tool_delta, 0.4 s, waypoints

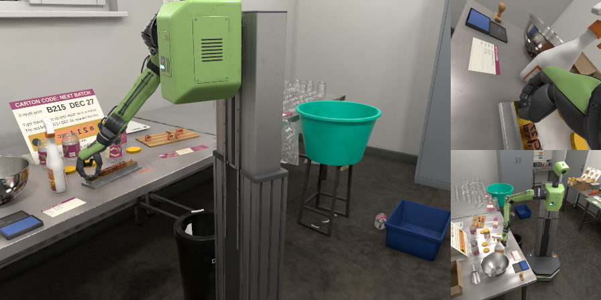R -519 568 1333, -6 100 5, -95 -4 -32, 19, tips 14 29 124, 24 62 126, 7 64 126, -10 40 66. Base. Camera 614, 0 33 94, 100 1 0

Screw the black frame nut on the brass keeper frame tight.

R498500500502503591483t503516494i499490497m499491496r500500495 B500500500
